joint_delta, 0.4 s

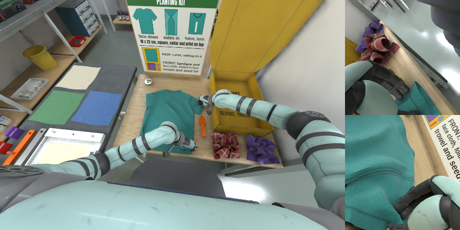R joints 58 40 -78 75 59 -34 29, 554 -125 794, 9 -6 -99, 74 67 3, 16, tips 12 25 105, 18 54 105, 4 54 105. L joints 18 17 -52 108 62 -79 -7, 267 -47 794, 0 -3 -100, -4 100 -3, 27, tips 13 -22 104, 18 -61 105, 4 -61 105. Torso joints 302. Base. Head 7 55. Camera 96 8 1415, 51 7 -86, 12 -99 -1

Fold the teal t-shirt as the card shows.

R505490497484508504491486t500508500i500493500m500493500 L497510503503505505492507t499507500i500500500m500500500 B500500500
